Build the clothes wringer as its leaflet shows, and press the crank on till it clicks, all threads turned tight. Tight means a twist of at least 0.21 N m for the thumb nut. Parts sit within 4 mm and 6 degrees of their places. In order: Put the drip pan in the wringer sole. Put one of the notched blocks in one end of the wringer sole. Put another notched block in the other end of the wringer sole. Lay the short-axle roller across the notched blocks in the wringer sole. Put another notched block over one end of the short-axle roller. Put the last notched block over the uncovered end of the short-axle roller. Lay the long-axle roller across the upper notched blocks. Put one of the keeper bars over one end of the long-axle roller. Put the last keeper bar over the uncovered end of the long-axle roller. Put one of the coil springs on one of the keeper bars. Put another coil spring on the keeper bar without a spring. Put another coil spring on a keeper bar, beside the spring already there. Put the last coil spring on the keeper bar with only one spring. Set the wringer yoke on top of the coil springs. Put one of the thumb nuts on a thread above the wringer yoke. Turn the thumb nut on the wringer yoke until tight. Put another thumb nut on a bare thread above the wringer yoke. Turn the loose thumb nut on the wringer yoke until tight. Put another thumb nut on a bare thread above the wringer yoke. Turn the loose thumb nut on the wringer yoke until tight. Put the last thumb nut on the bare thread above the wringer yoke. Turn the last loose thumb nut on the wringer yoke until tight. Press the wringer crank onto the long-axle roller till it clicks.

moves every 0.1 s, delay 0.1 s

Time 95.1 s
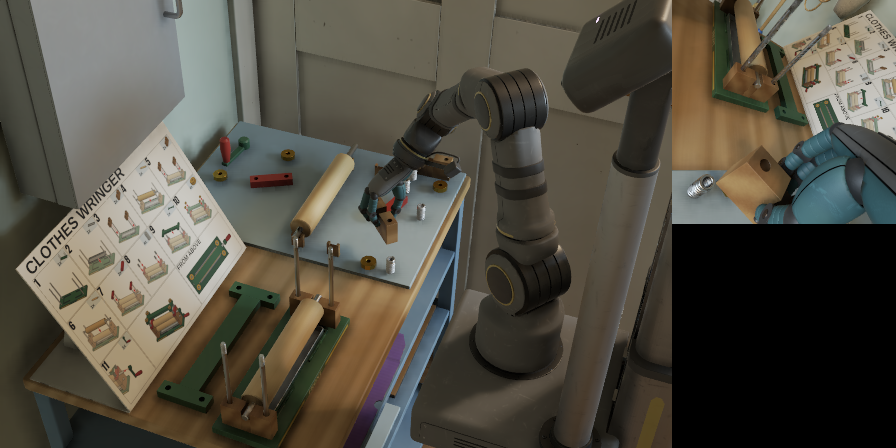C540 R518779588499600500409500458017t513524604i518554605m503553605e560688541

R471452446499479499500
R471453445500480500500
R471453445500480500500
R470454445499481500500
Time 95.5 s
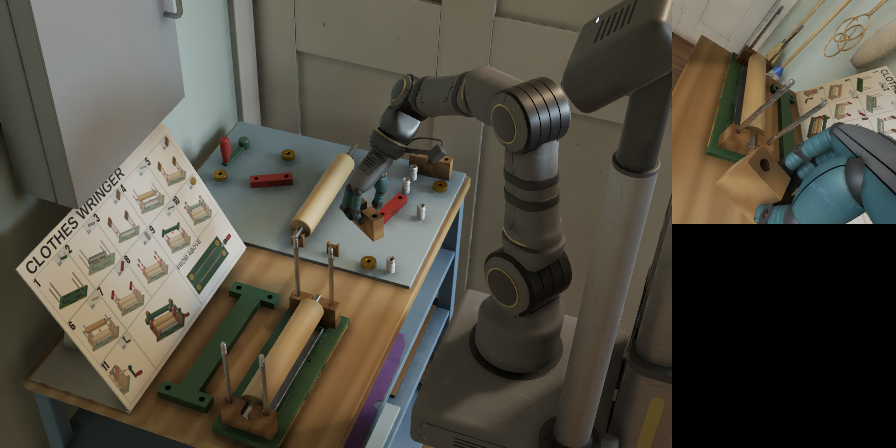C540 R509764572500600500420500440017t513524604i518554605m503553605e565685530

R470456445499482500500
R469460444499483500500
R468467441499484500500
R466475439499485500500
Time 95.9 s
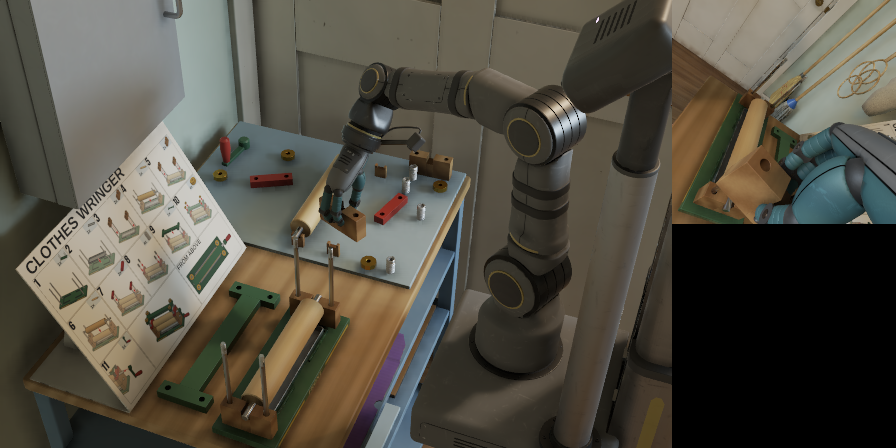C540 R500750556500600500433500425017t513524604i518554605m503553605e568684523

R465484436499485500500
R464491434499486500500
R463496432500487500500
R463498432500489501500
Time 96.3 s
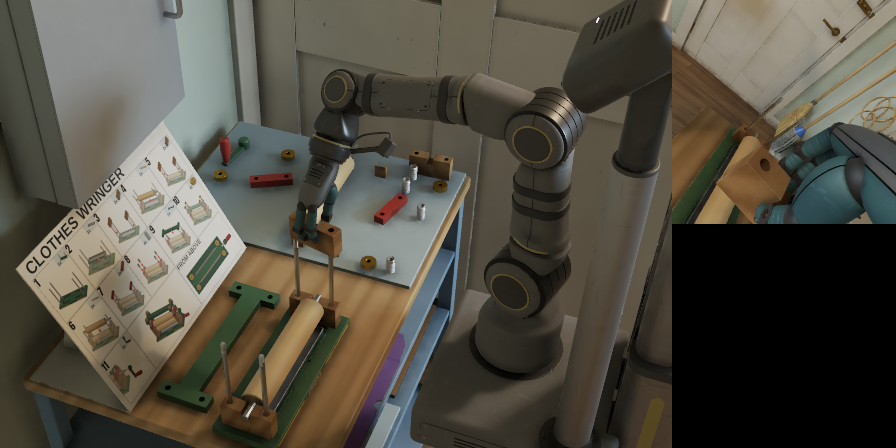C540 R490744537500600500446500416017t513524604i518554605m503553605e568684522

R463499432500490501500
R463499432499492501500
R463502433499494501500
R465505435499495501500
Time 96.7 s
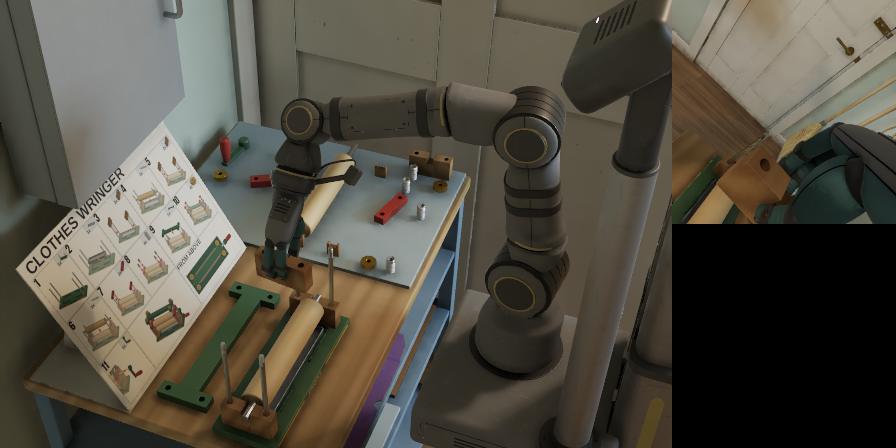C540 R478743516500600500456501410017t513524604i518554605m503553605e562685523

R469509443
R474513453
R481514467
R487514479
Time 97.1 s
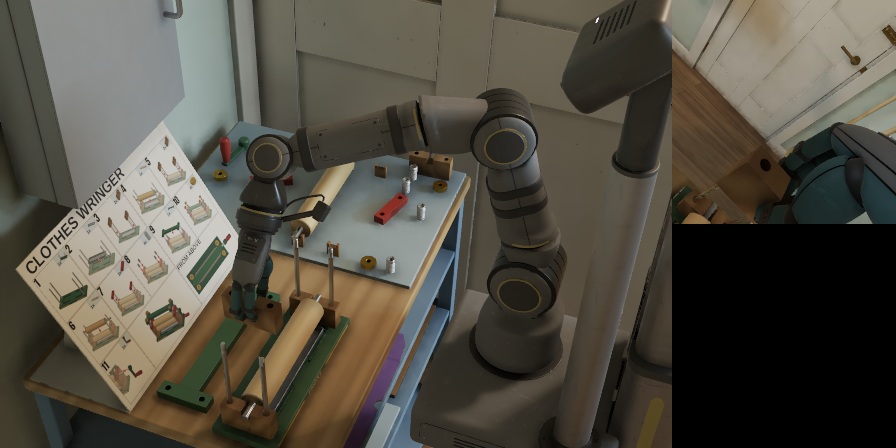C540 R468745497501600500461500408017t513524604i518554605m503553605e553686524

R493510489
hold
hold
hold
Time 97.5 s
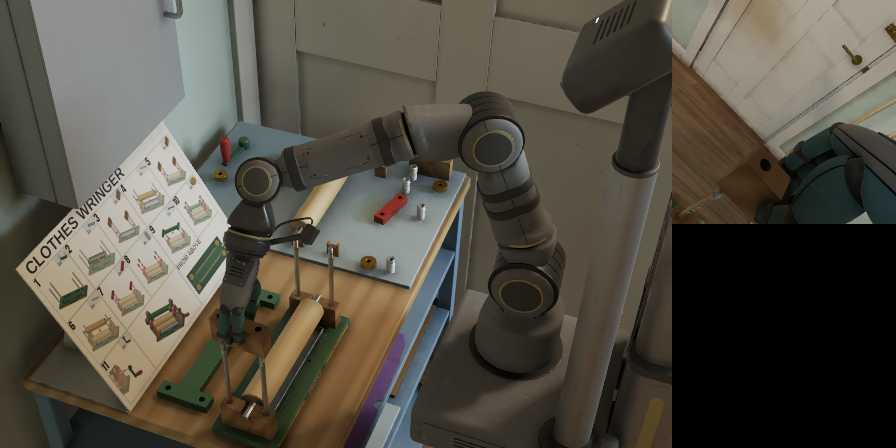C540 R465749491500600500460500408017t513524604i518554605m503553605e549688525

hold
Rt499512497
hold
R500499502
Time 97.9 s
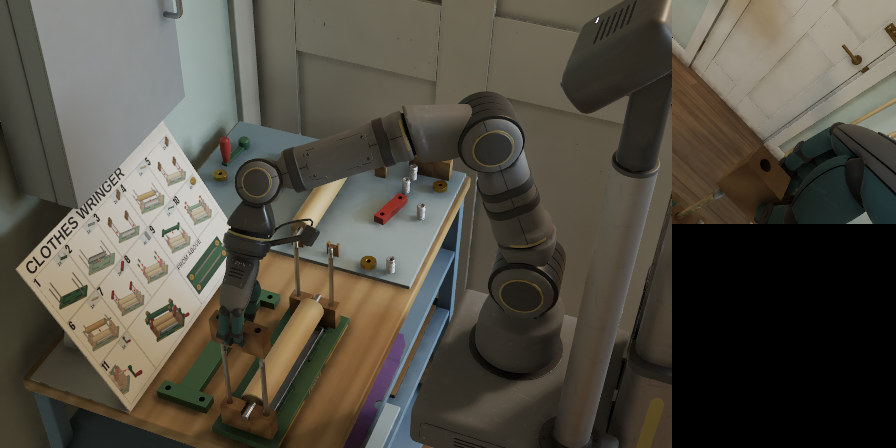C540 R465749491500600500460500408017t513524604i518554605m503553605e549688525

hold
R500499503
R500499502
hold
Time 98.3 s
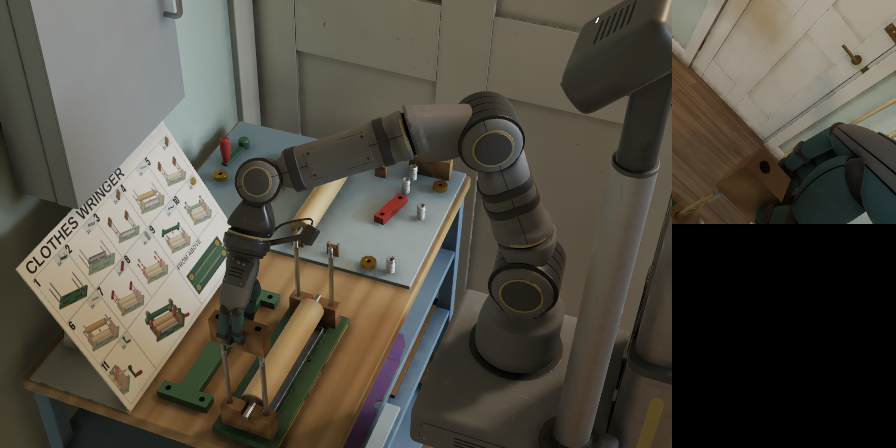C540 R465749492500600500460500408017t512523604i518553605m503553605e549688525

hold
R500501500499499501500
R501503499498498501500t501513496m501493497
R501505500
R501507500
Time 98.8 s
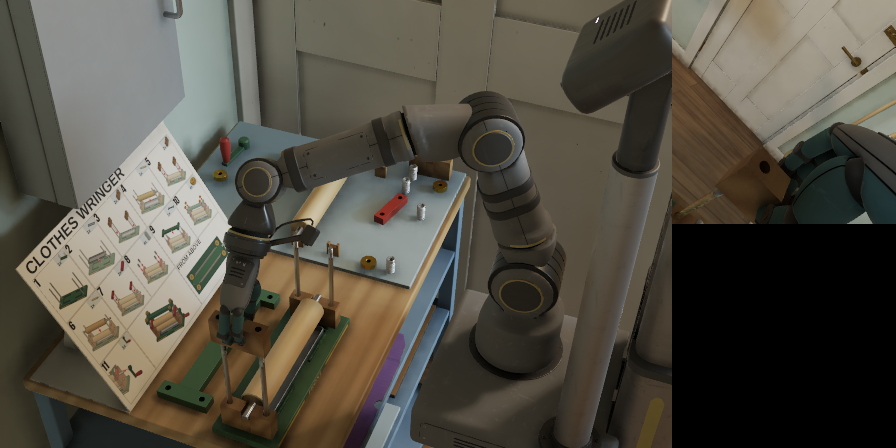C540 R465750492499600499461498408017t512523604i518553605m503553605e549688525

R501510501
R500513501
hold
R500507500
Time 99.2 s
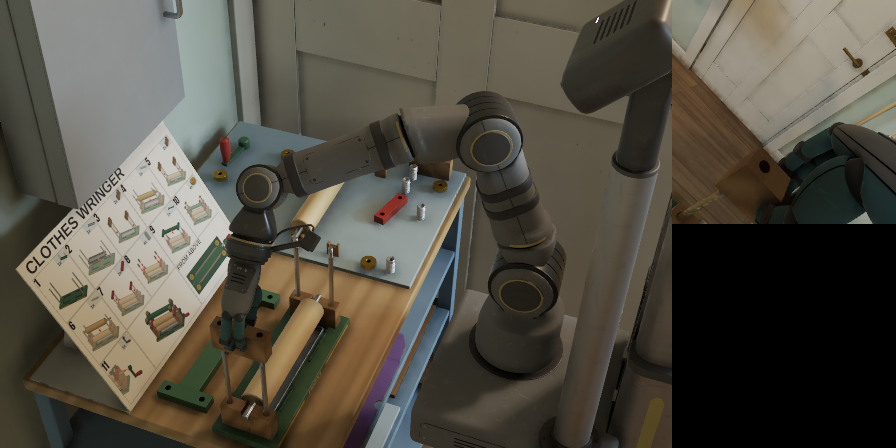C540 R465753491499600498462498408017t512523604i518553605m504553605e549688525

hold
Rt502513497
hold
R500499501
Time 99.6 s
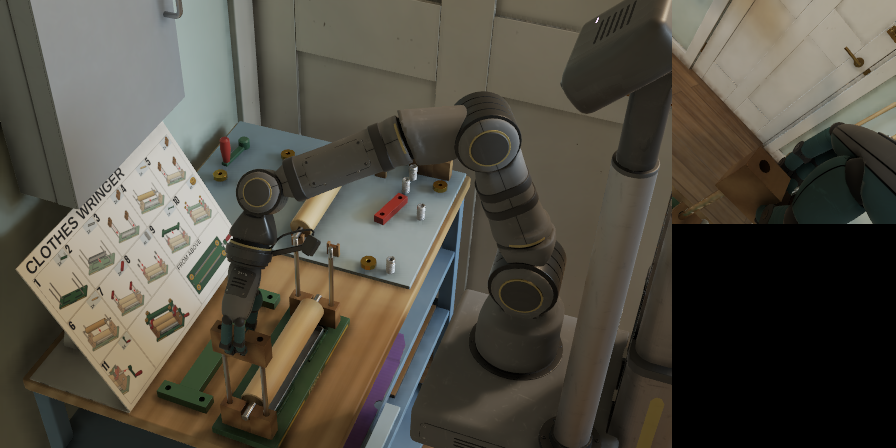C540 R465754491499600498462498408017t513523604i518553605m504553605e548688525

hold
R500502501
R500505501
R500509501
R500510501
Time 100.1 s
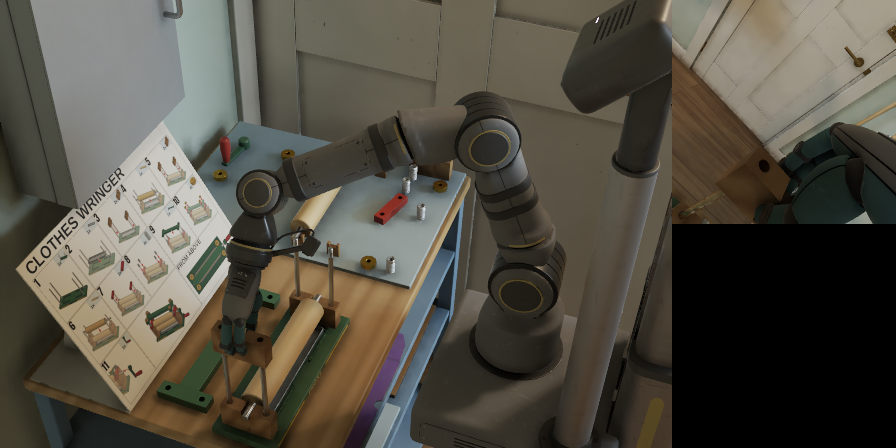C540 R465755491499600498462498408017t513523605i518553605m504553605e548688525

R500508501
hold
hold
hold
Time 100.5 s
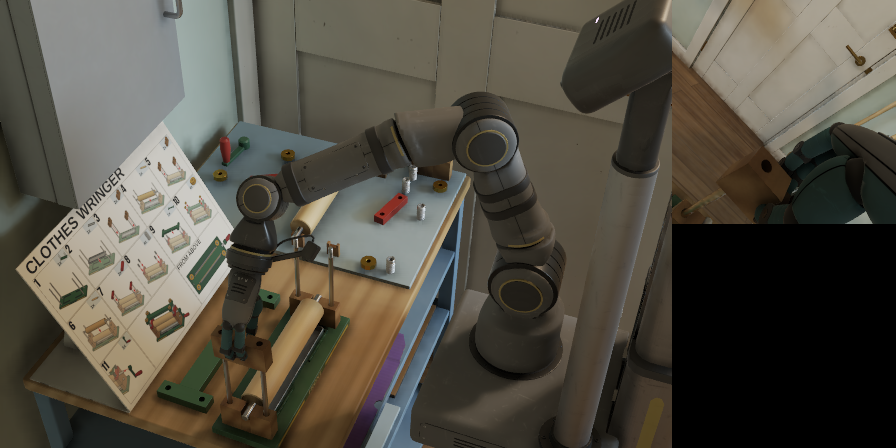C540 R465757491499600498462498408017t513523604i518553605m504553605e548688525

R501499500502499503500
R501497500503497504500
R501497501503497505500
R500498501
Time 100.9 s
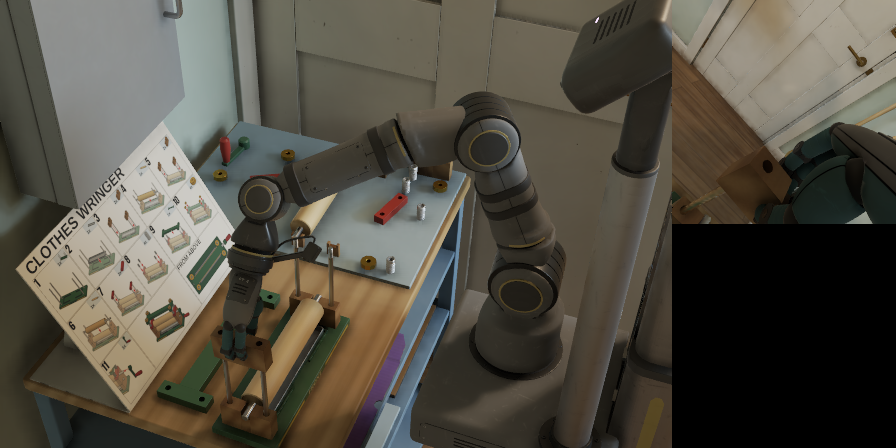C540 R465757491496600500463498407017t513523605i518553605m504553605e548688525

R499500501
R499501500
hold
R501501500
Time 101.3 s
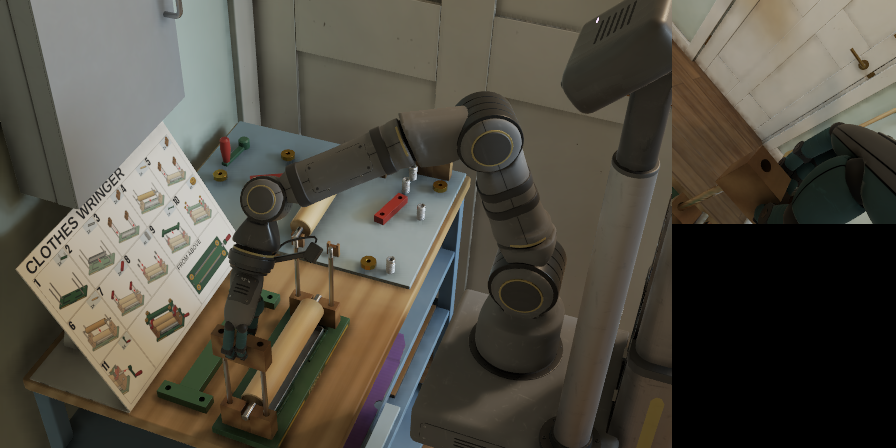C540 R465757491494600501464499407017t513523605i518553605m504553605e549688525

R501501500
R502501501
R501501502
R500501502
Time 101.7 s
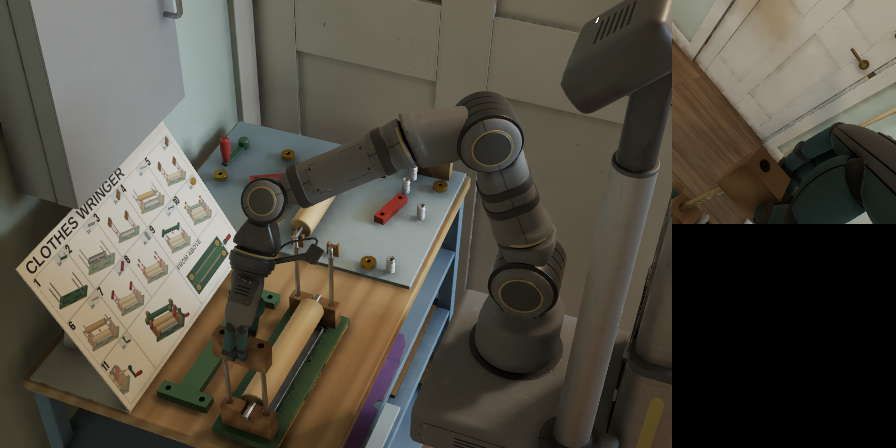C540 R465757491494600501464499407017t513523605i518553605m504553605e549688525

R499501502
hold
R499500501
hold
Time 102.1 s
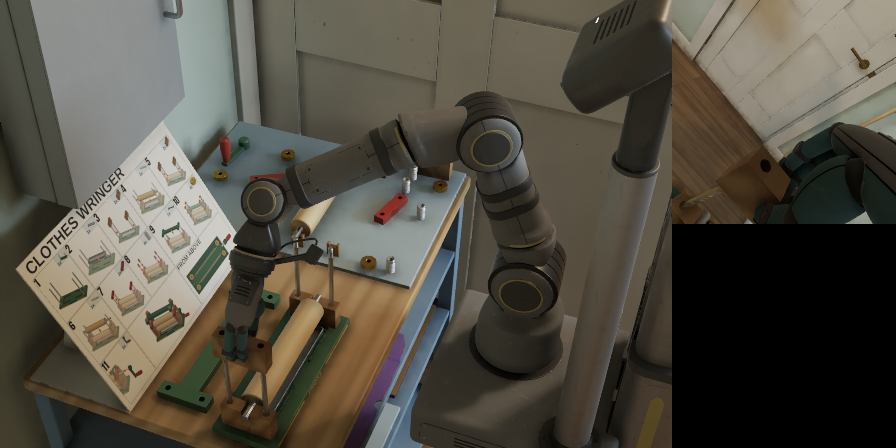C540 R465758492494600501464499407017t513523605i518553605m504553605e549688525

R500499500
hold
hold
hold
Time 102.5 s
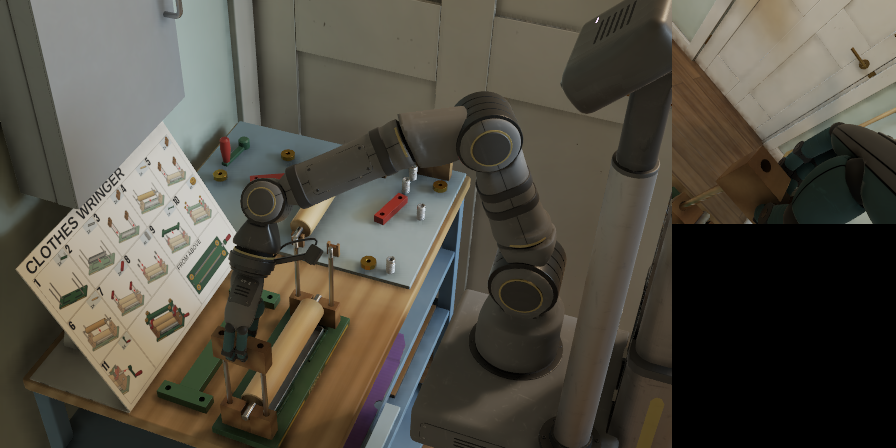C540 R465758491494600501464499407017t513523605i518553605m504553605e549688525

hold
hold
R500500500
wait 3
R500506501
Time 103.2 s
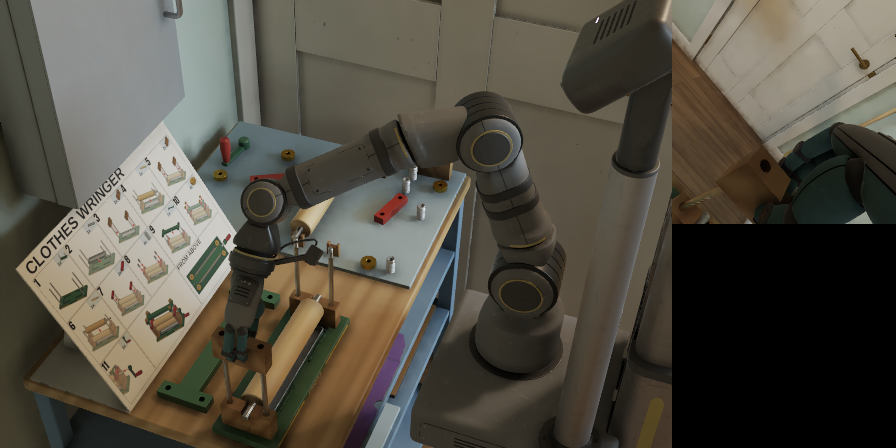C540 R465758491494600501464499407017t513523605i518553605m504553605e549688525

R500514501500500499500
R500528501
R500540501499500499500
R500549500499499499500
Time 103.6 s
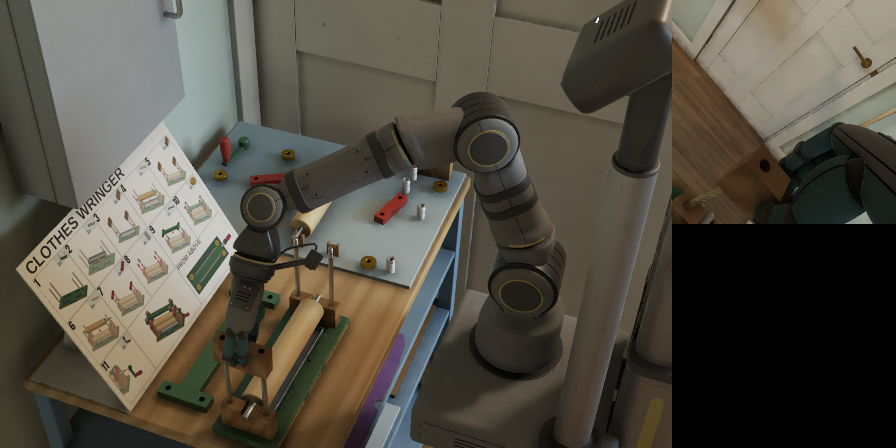C540 R465761491495600501464499407017t513523605i518553605m504553605e547688525

R500553501499499498500
R500549501
R500542501
R500529501
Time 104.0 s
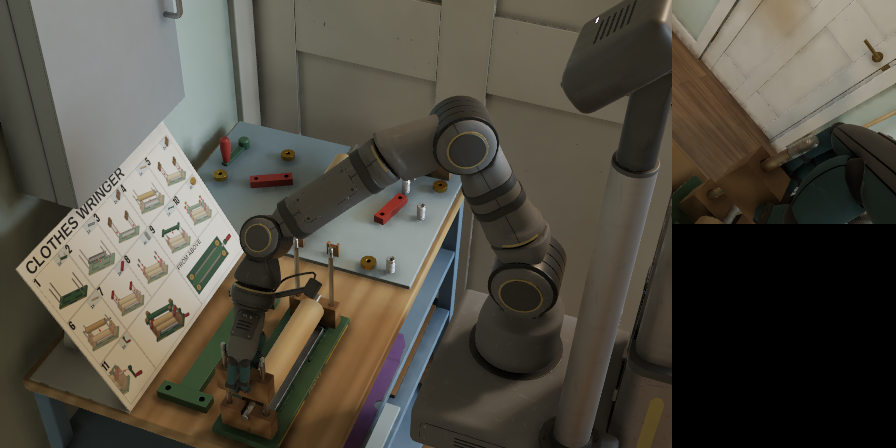C540 R465777491497600500465498406017t513523605i518553605m504553605e540691528

R500518501
hold
hold
Rt499513496m500494498
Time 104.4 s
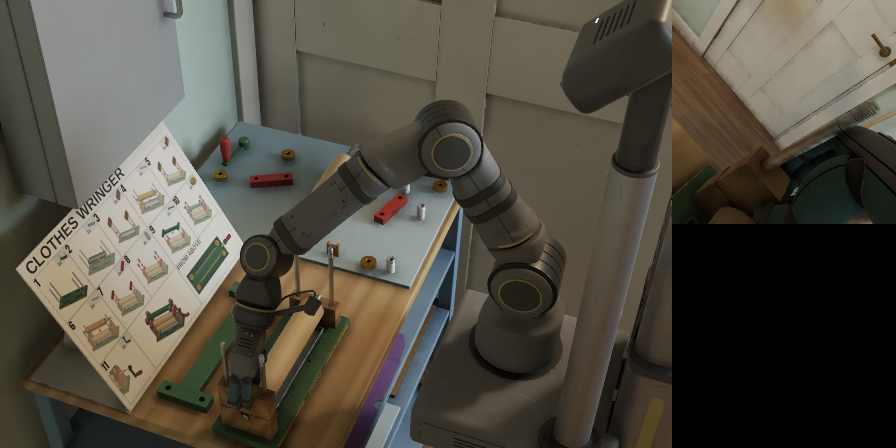C540 R465784491497600500465499406017t513523605i518553605m504553605e537694529

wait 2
Rt500507499i500496499m500497499
R500499500t501500500i500499500m500500499
R500496500t500499500i500501500m500501500
R500491501t500499500i500502500m500502500
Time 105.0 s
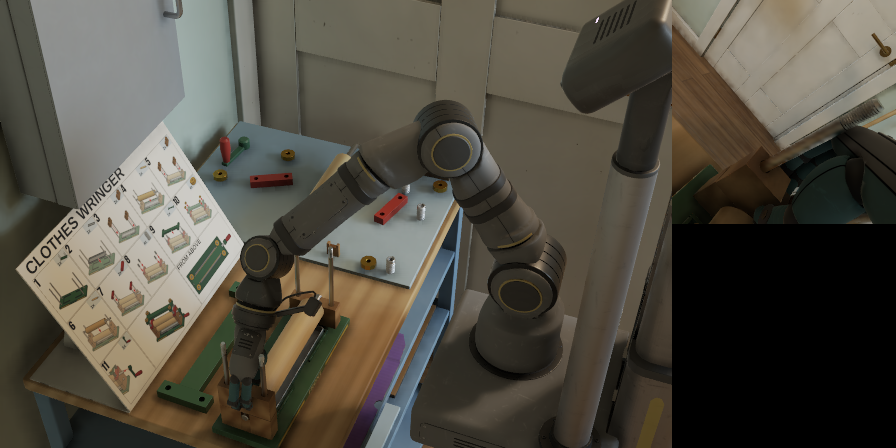C540 R465784491497600500465499406019t513522605i518554605m504554605e537694529

R501481501t500498500i500503500m500502500
R501471503t500498500i500503500m500503500
R503458507500503500500t500492500i500508500m500509500
R506449513500507499500t500489500i500512500m500513500
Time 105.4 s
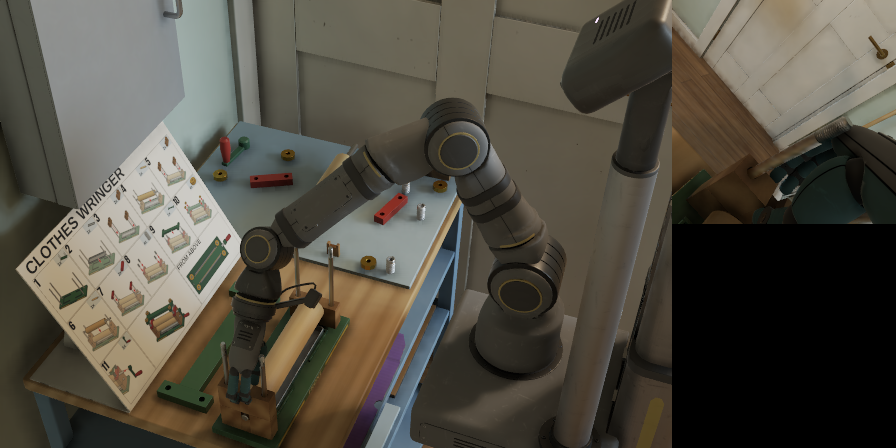C540 R465779491497600500465499406024t513520605i518557605m504556605e539692529

R511444524500513499500t500491500
R517445534500519499500
R523453547500525500500
R527463557500531500500
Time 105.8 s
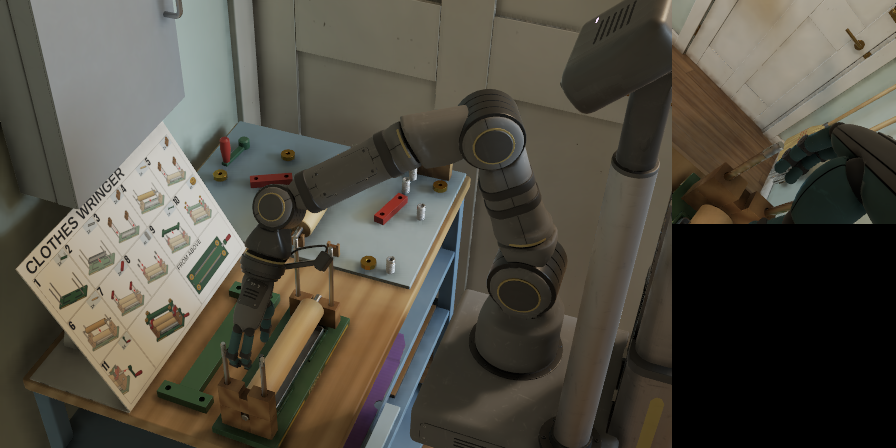C540 R469762498497600500453499412045t513510605i518568605m504568605e550687526

R531474565500536500500
R533482570500539499500
R535487573500540499500
R535489574499541499500
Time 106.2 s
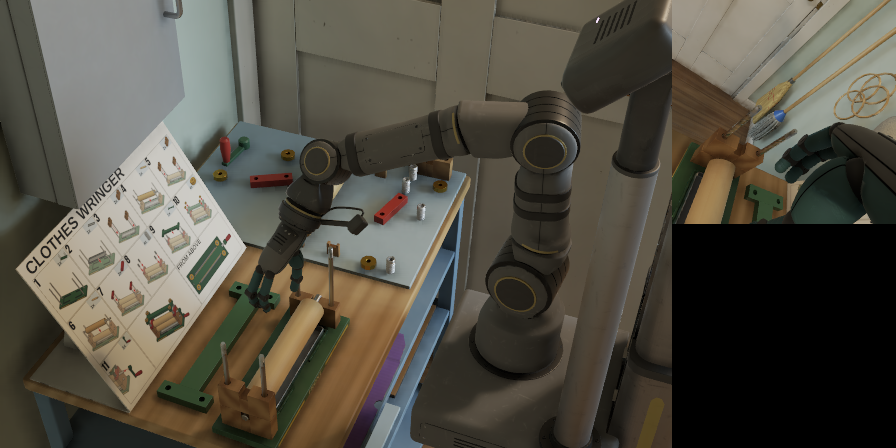C540 R478754518497600501424499435046t513510605i518568605m504569605e568684520

R535491574500541499500
R535494574500541499500
R535500574500541499500
R535507575500541499500e507504482
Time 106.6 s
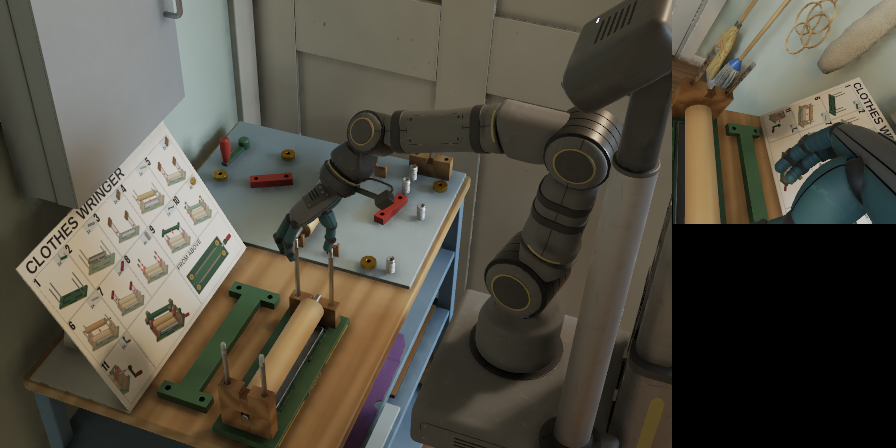C540 R489751540498600501404499472046t513510605i518568605m504569605e579686513

R536514575500541499500e499502486
R536518575500541499500
R536521575500541499500
R535523575500541499500
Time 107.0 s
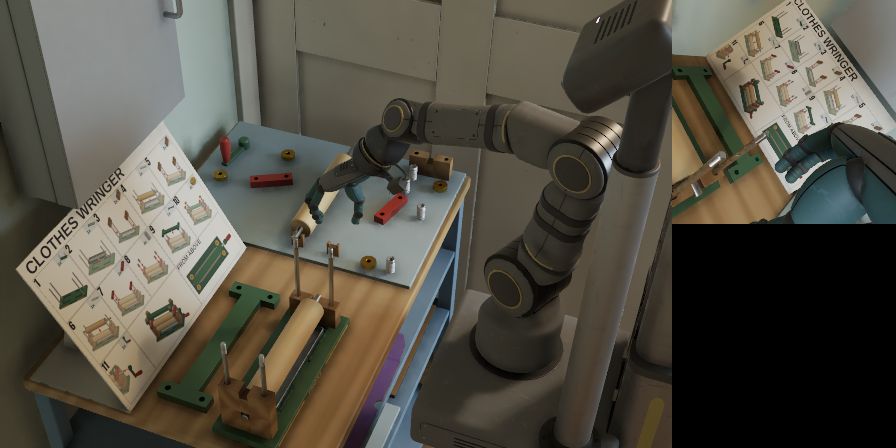C540 R500755562499600501401499515046t513510605i518568605m504569605e580686508

R535524575501541499500
R535525575501541500500
R536524575501541500500
R536524575501541500500
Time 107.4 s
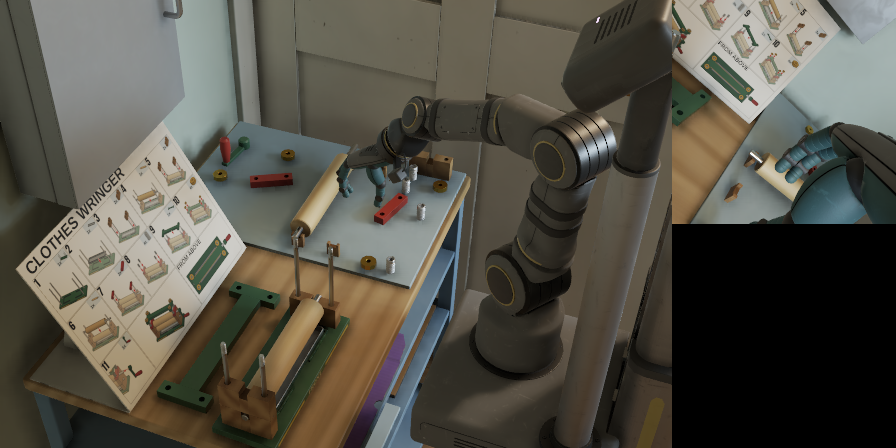C540 R510762584500600501416499555046t513510605i518568605m504569605e575685511

R536524575500541499500
R535524575500541499500
R535525576501541500500
R535524576501541500500
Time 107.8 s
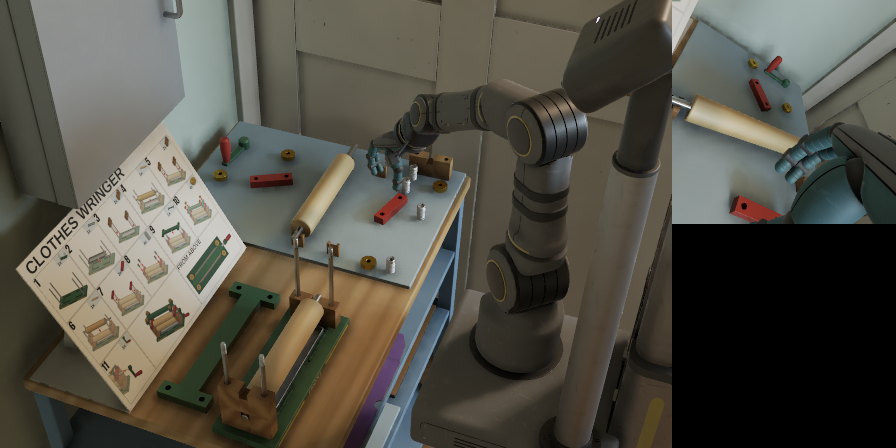C540 R522769606501600499447501585046t513510605i518568605m504569605e568684522

R534524575502541501500
R534524575501541500500
R535526575502541500500
R534527574502540499500
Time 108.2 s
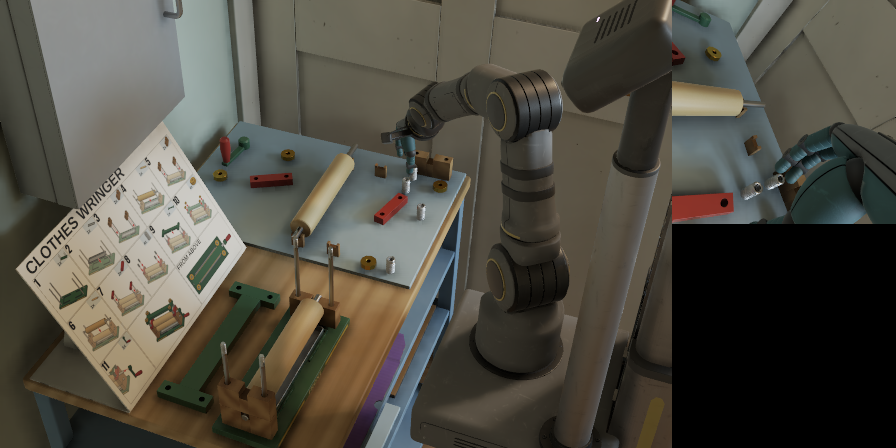C540 R532776629500600499487501599046t513510605i518568605m504569605e564687539

R531529567502536499500
R527529558502531499500e477534548
R520527543501523499500
R514523530501516499500
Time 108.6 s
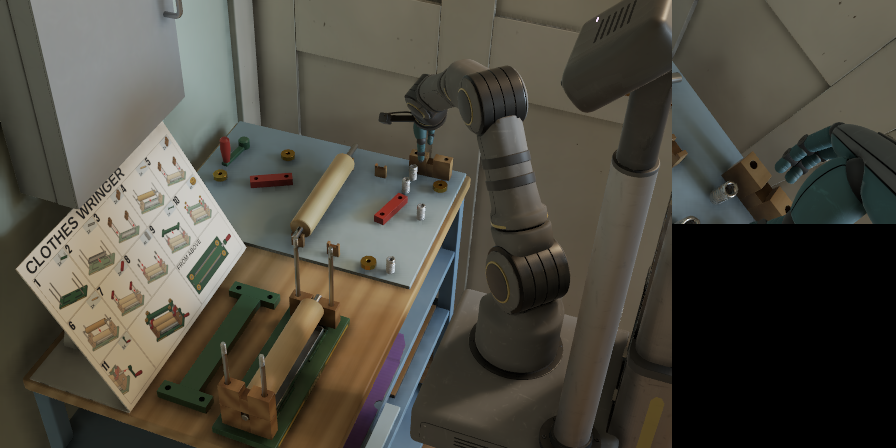C540 R542784648500600500525501597046t513510605i518568605m504569605e556696556

R507515517501509500500
hold
R500503503501502500500
R500502501
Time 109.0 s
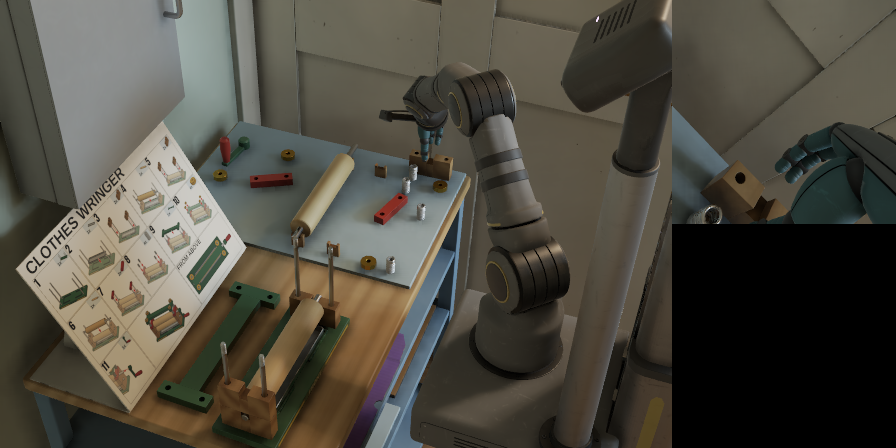C540 R544789654500600500535500594046t513510605i518568605m504569605e553702563

hold
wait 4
R499500499
hold
hold
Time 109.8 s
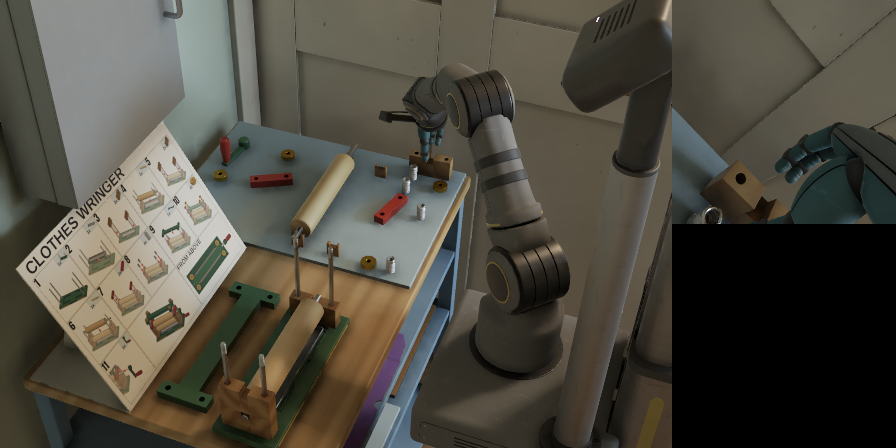C540 R545789654500600500536500593046t513510605i518568605m504569605e553702563

hold
hold
R499505500t500507500i500495500m500495500
R499511500
R499517500i500495500m500495500
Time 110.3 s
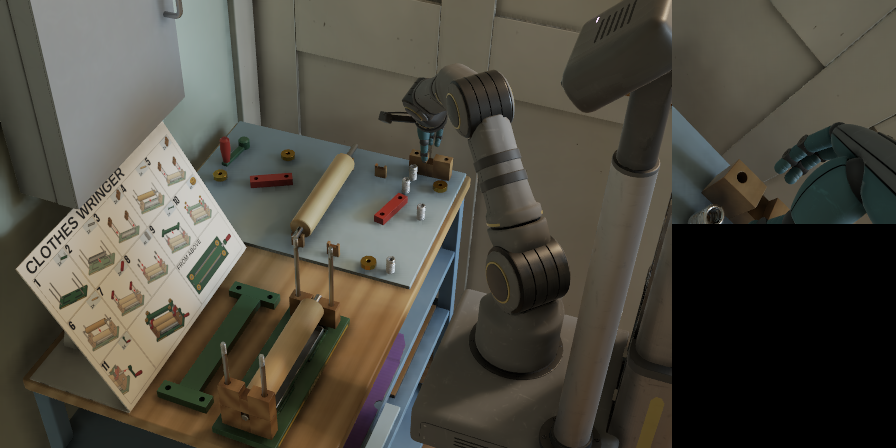C540 R544790654500600500536500593041t513513605i518566605m504566605e552702563

R500520500t500505500i500495500m500495500
R500519500t500505500i500495500m500495500
R500515501t500505500i500495500m500495500
Rt500505500i500495500m500495500
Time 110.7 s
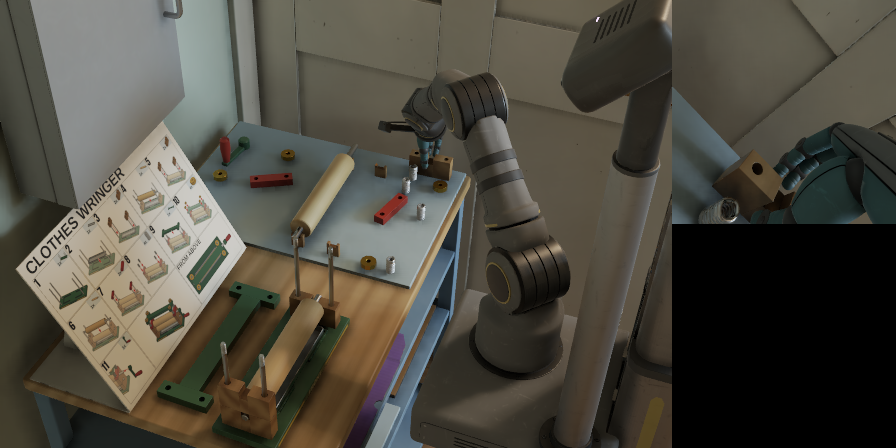C540 R544796654500600500536500593028t513519605i518560605m504560605e551704565

R500504500500499500500t500505500i500495500m500495500
R500501500t500505500i500495500m500495500
R500501500500500500500t500505500i500494500m500495500
Rt500504498i500498499m500499499
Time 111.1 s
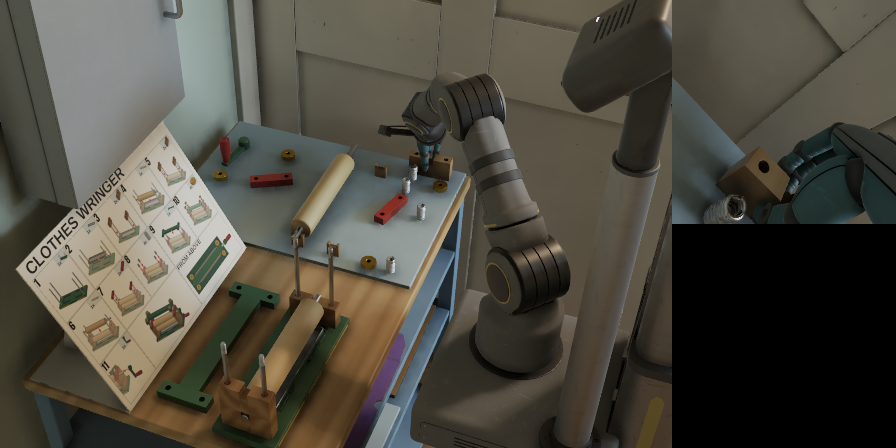C540 R544797654500600500535500594019t513523605i518555606m504555606e550705565

R500501500500500500500t500509497i499495498m500498499
Rt501515495i499493497m500497498
R500499500500500500500i499492498
R500496500m500496498
R500492500
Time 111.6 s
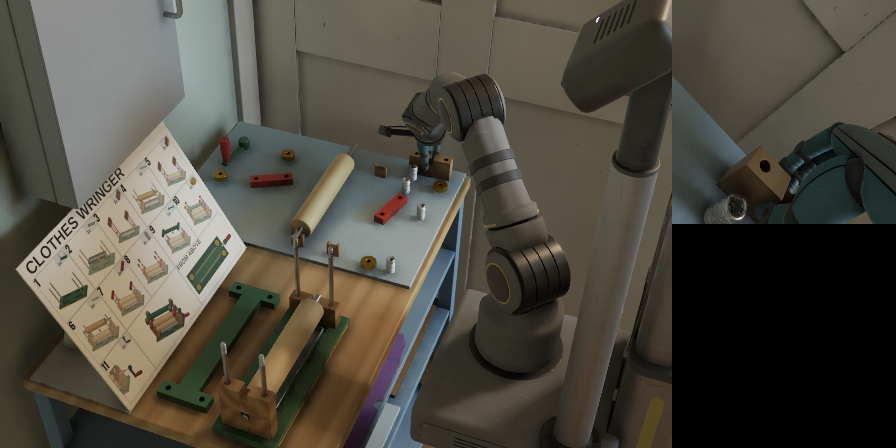C540 R544798654500600500535500594017t513525604i517554605m504555605e550705566

R499485500i500491497
R499478499
R497470495
R494463489
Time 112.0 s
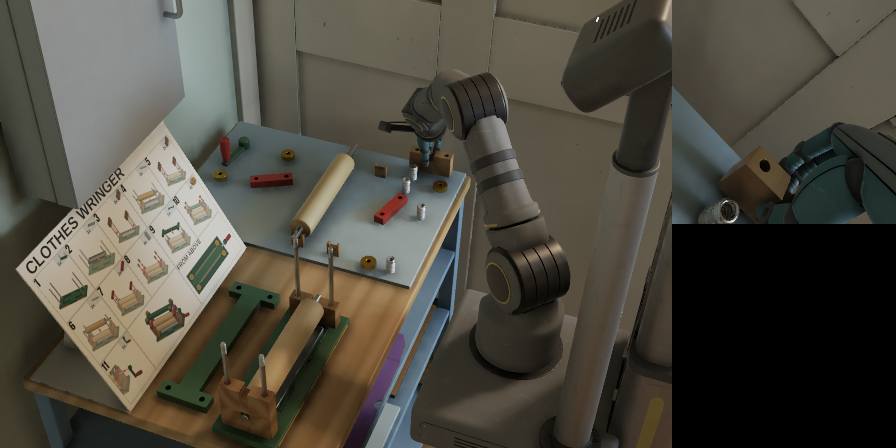C540 R544794654500600500536500593017t513525604i517554605m504555605e551704564

R488460479
R482459468
R476463455
R471467446500501500500
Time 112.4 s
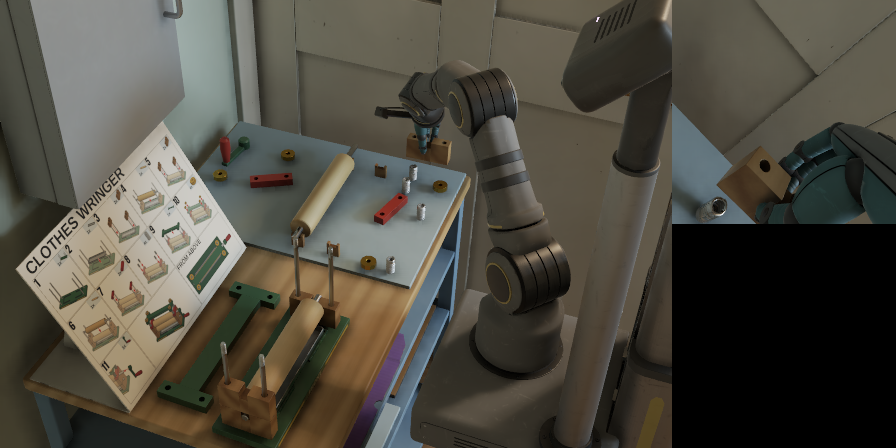C540 R541783649500600501535499594017t513525604i517554605m504555605e553698557

R468471440
R465474437
R465475435499501499500
R465476435
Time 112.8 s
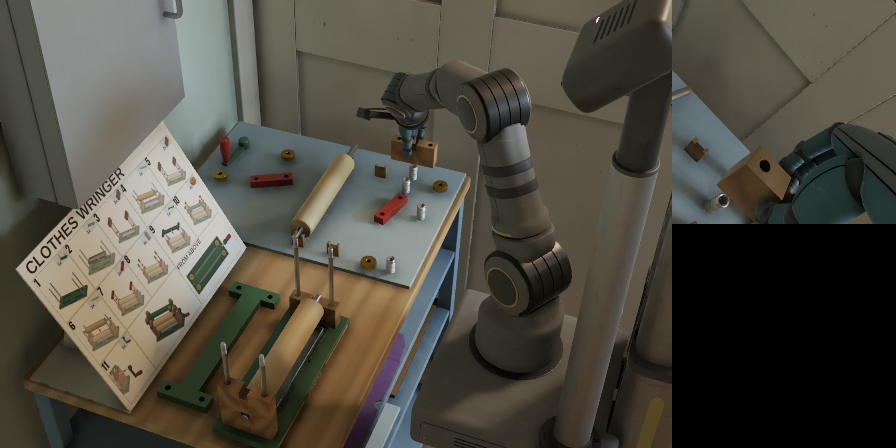C540 R532773633500600501536499593017t513525604i517554605m504555605e555690543

R465476434499501500500
R465476435499501500500
R464475435
R464475435
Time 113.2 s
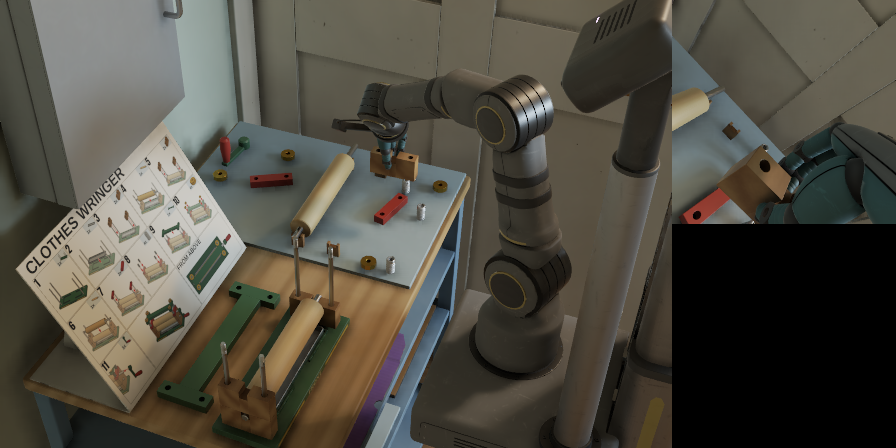C540 R522766613500600501537499593017t513525604i517554605m504555605e560686532

R464475435
R465475435499501500500
R465475435
R464475435
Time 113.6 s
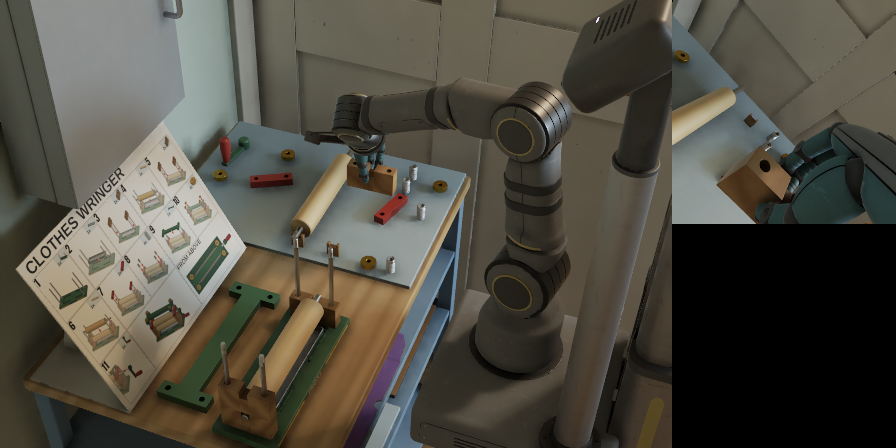C540 R511758593500600501537499593017t513525604i517554605m504555605e564685525

R464476434499501499500
R464476435
R464479435
R466483438500501500500
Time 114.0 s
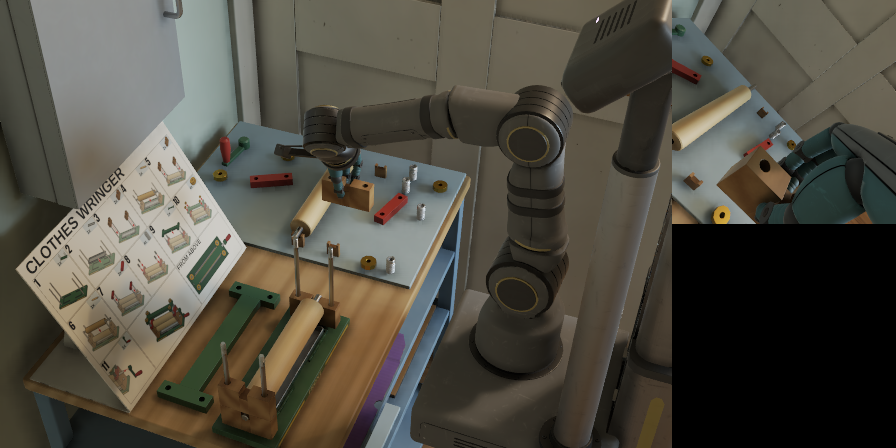C540 R500751573500600501538499592017t513525604i517554605m504555605e564684523

R469491444
R474498453
R481504466
R488508478
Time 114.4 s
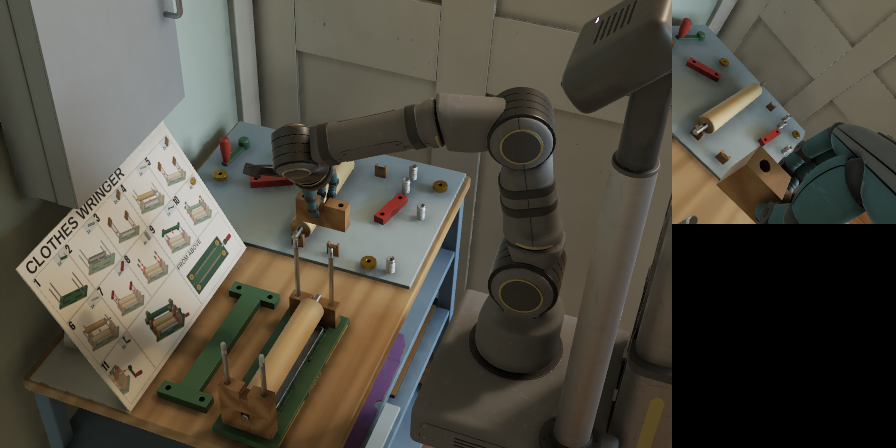C540 R490747556500600501539499592017t513525604i517554605m504555605e559685523

R494507489
R497505495499500500500
R499502499
hold
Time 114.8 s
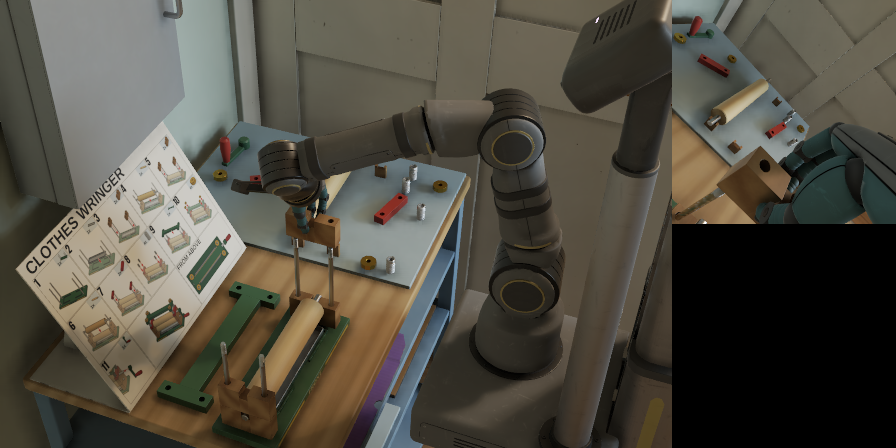C540 R487749550500600501539499592017t513525604i517554605m504555605e556686523

hold
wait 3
R500499502
hold
hold
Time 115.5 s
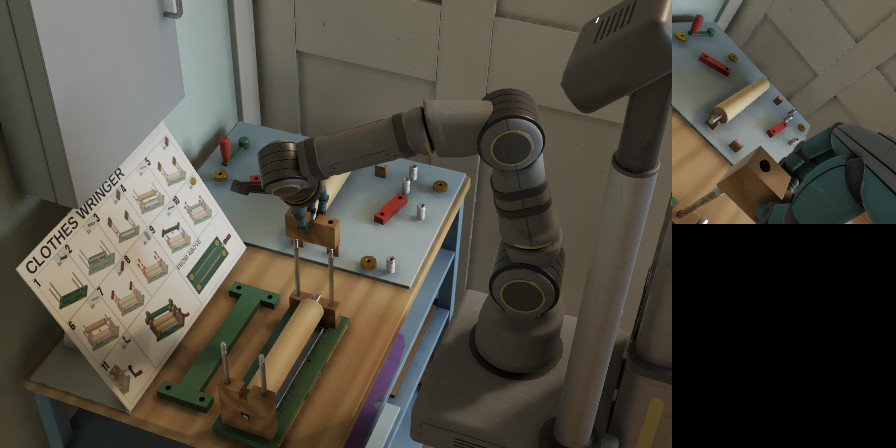C540 R487749550500600500539500592017t513525604i517554605m504555605e556686523

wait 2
R500502501501500500500
R500505501502500500500
R500507501
R500507501
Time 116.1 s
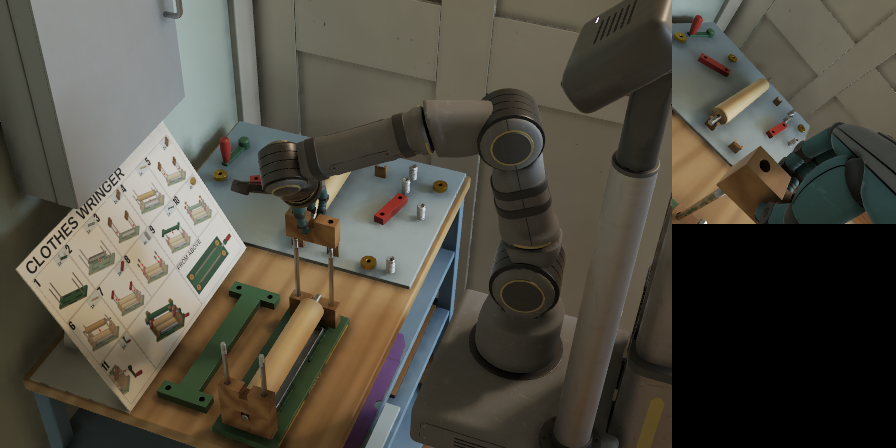C540 R487750550500600501539499592017t513525604i517554605m504555605e556686523

R500510501
R500512501
R500511501
hold
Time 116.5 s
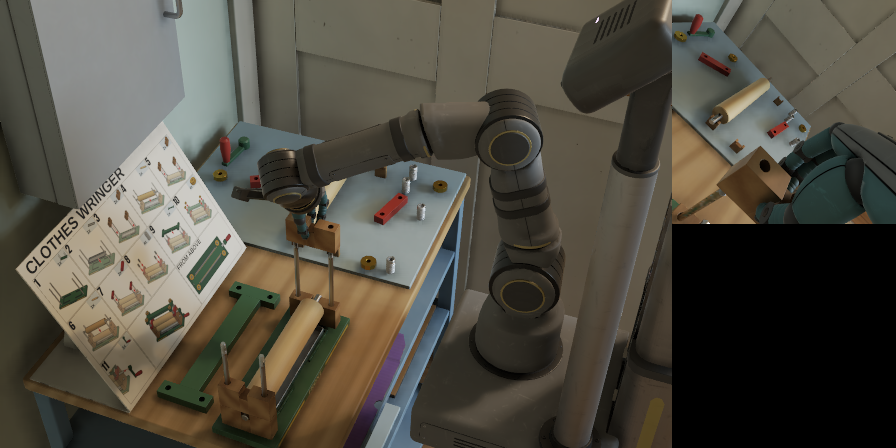C540 R487752550500600502539498592017t513525604i517554605m504555605e555686523

hold
hold
hold
R500502500
R500505500
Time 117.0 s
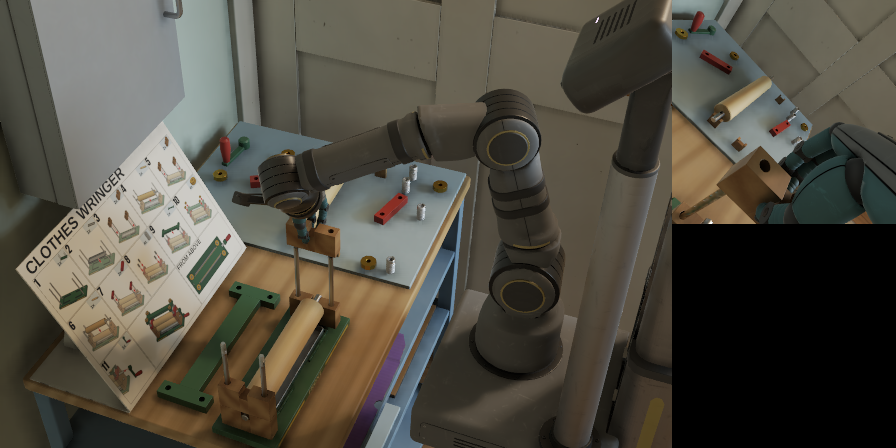C540 R487754550500600502539498592017t513525604i517554605m504555605e555686523

R500509500
R499511501t500513496m500496499
hold
R500505501
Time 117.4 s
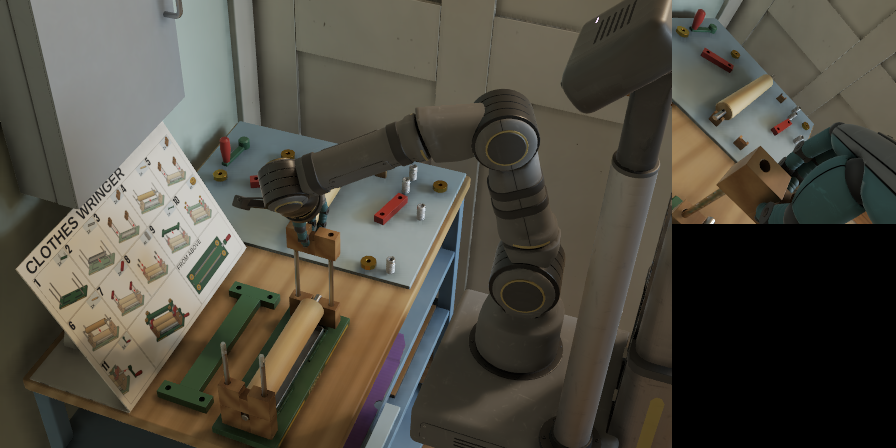C540 R487756550500600502539498592017t513525604i517554605m504555605e554686524

hold
hold
hold
R500506501
R499514501
